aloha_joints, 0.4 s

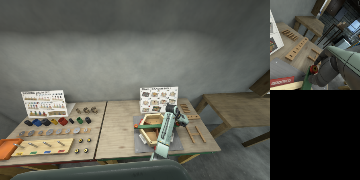R joints -61 22 91 -34 -96 58, 451 459 135, 0 0 -100, 100 -10 0, 25, tips 19 26 149, 19 88 150, 8 52 85, -13 51 74. Torso joints 754. Base. Head 86 42. Camera 36 84 902, 5 74 -67, 100 -7 0
[-1.071, 0.379, 1.595, -0.592, -1.668, 1.014, 0.22, 0.019, 0.026, 0.149, 0.019, 0.088, 0.150, 0.008, 0.052, 0.085, -0.013, 0.051, 0.074, 0.754, 0.000, 0.000, 0.000, 1.501, 0.733]

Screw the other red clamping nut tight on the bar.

[-1.087, 0.331, 1.680, -0.591, -1.693, 0.985, 0.22, 0.020, 0.026, 0.149, 0.020, 0.087, 0.150, 0.008, 0.052, 0.089, -0.013, 0.049, 0.079, 0.754, 0.000, 0.000, 0.000, 1.500, 0.733]
